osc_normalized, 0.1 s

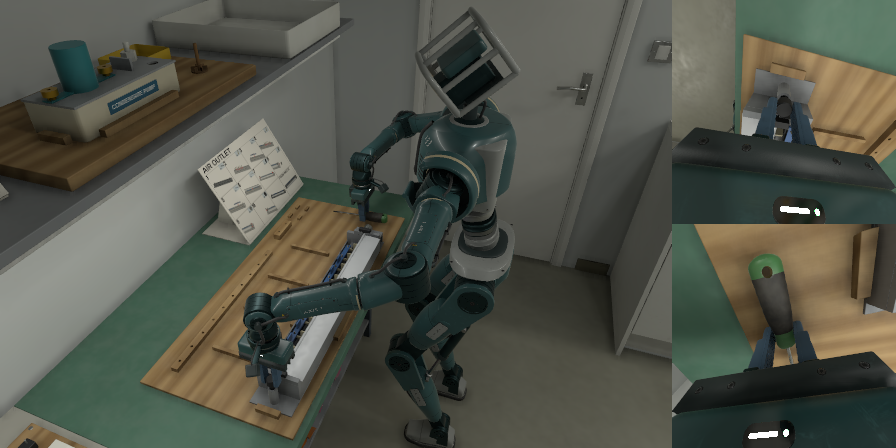R 353 -91 849, -6 0 -100, 1 100 0, 26. L 305 681 915, 0 1 -100, 100 0 0, 20. Base. Camera -116 1262 1828, 32 -75 -58, -93 -37 -3

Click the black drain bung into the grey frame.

[-0.001, -0.001, -0.009, 0.004, 0.006, 0.000, 1.00, 0.001, -0.001, -0.013, 0.000, 0.000, 0.000, 1.00, 0.000, 0.000, 0.000]
